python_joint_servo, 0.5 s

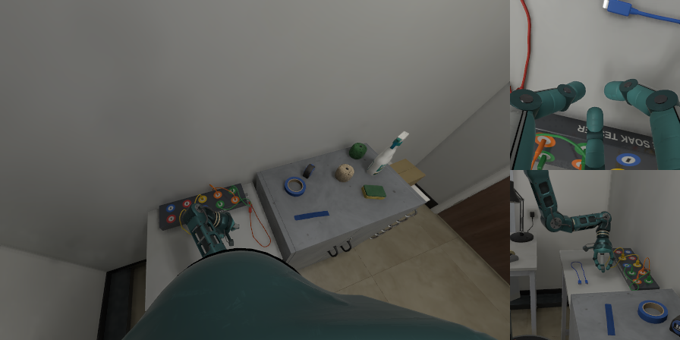R joints -22 10 83 -42 -111 -62, 417 39 84, 10 -10 -99, 24 97 -7, 24, tips 0 -20 153, 17 10 152, -17 10 153. Torso joints 825. Base. Camera 103 -17 912, 59 -14 -79, -23 -97 0
arm.servo_j([-0.377, 0.168, 1.456, -0.734, -1.940, -1.077])
arm.gripper.move(0.024)
arm.move_thumb(0.000, -0.020, 0.153)
arm.move_index(0.017, 0.010, 0.152)
arm.move_middle(-0.017, 0.010, 0.153)
torso.move(0.825)
base.move(0.000, 0.000, 0.000)

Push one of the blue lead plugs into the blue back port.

arm.servo_j([-0.575, 0.053, 1.408, -0.885, -1.936, -1.141])
arm.move_index(0.018, 0.010, 0.152)
arm.move_middle(-0.018, 0.011, 0.153)
